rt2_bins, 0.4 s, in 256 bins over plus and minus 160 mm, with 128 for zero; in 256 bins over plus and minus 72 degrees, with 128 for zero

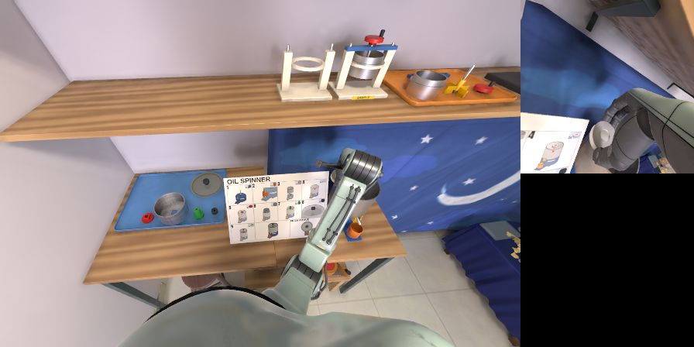R 371 -543 1095, 13 -15 -98, 53 -83 20, 51, tips 19 19 149, 31 89 150, 8 89 150, -14 51 68. Base. Head -30 47. Camera 99 -40 1628, 59 -34 -73, -50 -86 0

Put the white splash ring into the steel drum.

0 108 70 97 140 138 119 175 128 128 128 128 128 128 128 128 128 128 128 128 128 128 128 128 128
